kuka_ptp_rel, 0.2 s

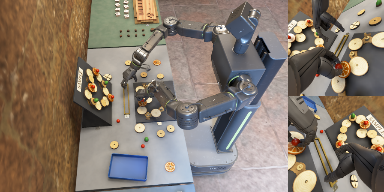R joints 80 37 -89 89 66 -51 26, 605 -96 103, 0 0 -100, 84 54 0, 73, tips 13 -4 105, 20 82 105, 5 82 105, -9 34 55, -18 33 50. L joints 94 25 -114 101 52 -46 67, 535 5 73, 0 0 -100, -87 50 0, 12, tips 13 -26 104, 20 -51 105, 5 -50 105, -9 -36 47, -18 -35 42. Torso joints 696. Base. Camera 598 868 1259, -5 -60 -80, -100 7 1

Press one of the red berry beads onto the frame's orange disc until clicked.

R: GRIP(73.3)
L: GRIP(0.0)
